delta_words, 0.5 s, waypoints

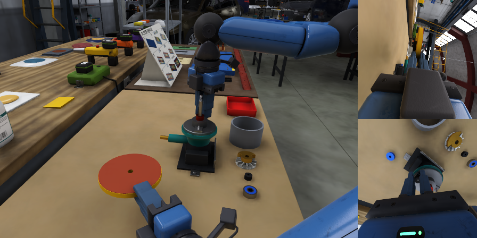R 74 295 641, 0 100 0, 62 0 -79, 17. L -60 321 342, -51 0 86, 0 -100 0, 10. Base. Camera 416, 1 44 90, 100 -1 0

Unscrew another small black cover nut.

R left 3 away 3 ccw 24 close 5 L right 0 tipaway 0 close 10 B500500500
